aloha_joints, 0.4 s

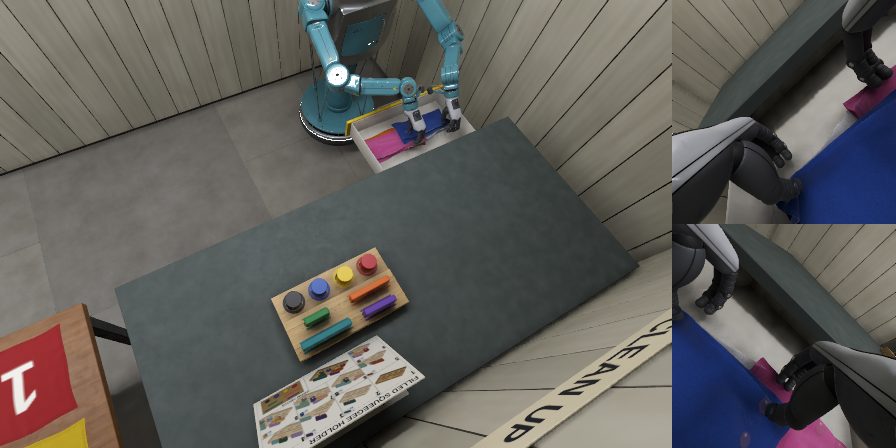R joints 82 10 -72 73 30 -76 62, 672 -23 731, 0 1 -100, 100 0 0, 30, tips 15 25 124, 21 69 125, 4 69 125. L joints 71 24 -55 81 29 -73 46, 687 148 723, 0 -1 -100, -100 0 0, 29, tips 15 -25 124, 21 -69 125, 4 -69 125. Torso joints 142. Base. Camera 1374 -871 2016, -34 24 -91, 48 88 6
[1.241, 0.410, -0.964, 1.413, 0.498, -1.279, 0.796, 0.30, 0.015, -0.025, 0.124, 0.021, -0.069, 0.125, 0.004, -0.069, 0.125, 1.426, 0.168, -1.257, 1.282, 0.532, -1.318, 1.076, 0.31, 0.015, 0.025, 0.124, 0.021, 0.069, 0.125, 0.004, 0.069, 0.125, 0.142, 0.000, 0.000, 0.000]

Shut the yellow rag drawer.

[1.265, 0.399, -0.956, 1.388, 0.512, -1.286, 0.776, 0.39, 0.015, -0.021, 0.124, 0.021, -0.074, 0.125, 0.004, -0.074, 0.125, 1.452, 0.162, -1.253, 1.264, 0.555, -1.322, 1.060, 0.41, 0.016, 0.020, 0.124, 0.021, 0.074, 0.125, 0.004, 0.074, 0.125, 0.143, 0.000, 0.000, 0.000]
